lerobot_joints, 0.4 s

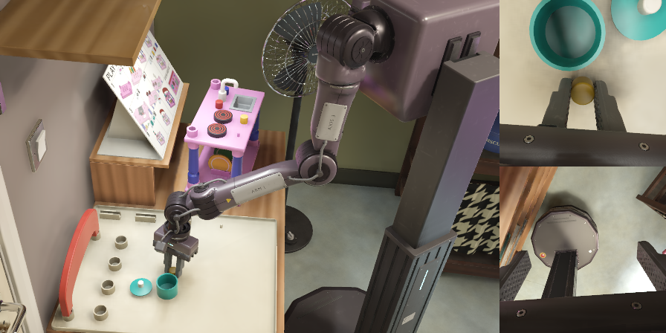R joints 120 44 -112 120 -79 18 163, 410 -169 1220, 0 0 -100, 0 -100 0, 110. L joints -7 5 60 67 -3 -65 65, 184 588 784, -7 12 -99, 86 52 0, 23. Torso joints 935. Base. Camera -754 1027 1995, 64 -45 -63, -53 -85 7
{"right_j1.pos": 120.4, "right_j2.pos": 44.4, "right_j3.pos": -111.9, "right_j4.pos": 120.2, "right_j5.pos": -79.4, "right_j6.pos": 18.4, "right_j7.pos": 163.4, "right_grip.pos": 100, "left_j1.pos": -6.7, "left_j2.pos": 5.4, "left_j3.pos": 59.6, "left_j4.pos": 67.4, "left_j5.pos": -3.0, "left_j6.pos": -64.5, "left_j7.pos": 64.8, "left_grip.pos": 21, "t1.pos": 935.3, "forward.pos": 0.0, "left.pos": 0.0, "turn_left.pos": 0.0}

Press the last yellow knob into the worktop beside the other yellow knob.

{"right_j1.pos": 120.4, "right_j2.pos": 44.4, "right_j3.pos": -111.9, "right_j4.pos": 120.2, "right_j5.pos": -79.4, "right_j6.pos": 18.4, "right_j7.pos": 163.4, "right_grip.pos": 100, "left_j1.pos": -10.1, "left_j2.pos": 0.2, "left_j3.pos": 56.6, "left_j4.pos": 80.3, "left_j5.pos": -2.5, "left_j6.pos": -69.4, "left_j7.pos": 64.0, "left_grip.pos": 11, "t1.pos": 935.3, "forward.pos": 0.0, "left.pos": 0.0, "turn_left.pos": 0.0}
